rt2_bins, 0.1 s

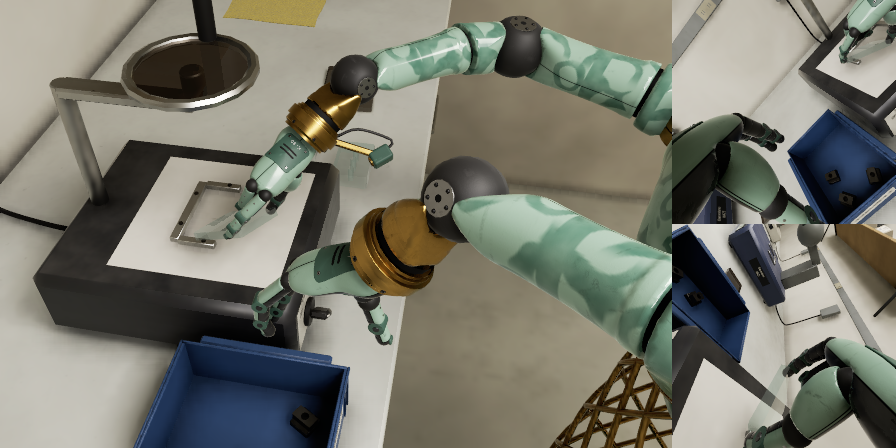R 576 -33 182, 45 7 -89, 37 89 26, 44, tips 13 1 105, 12 77 105, 5 38 53. L 444 162 261, 0 0 -100, -100 0 0, 81, tips 13 10 103, 18 -89 104, 3 -89 105. Camera 366 499 723, 14 -70 -70, -98 -19 -1

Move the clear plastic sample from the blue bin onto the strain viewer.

0 131 119 123 117 118 139 164 128 128 128 128 128 128 128 128 128 128 128 128 128 128 128 0 128 128 128 128 128 128 128 128 128
